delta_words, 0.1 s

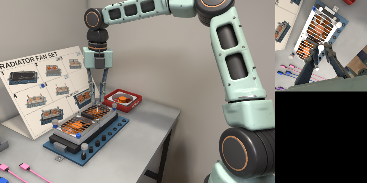R -122 346 676, 0 100 -1, 94 0 34, 19. Base. Camera 505, 4 42 91, 100 -9 0

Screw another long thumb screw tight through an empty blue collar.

R left 15 away 50 tipaway 1 ccw 13 close 7
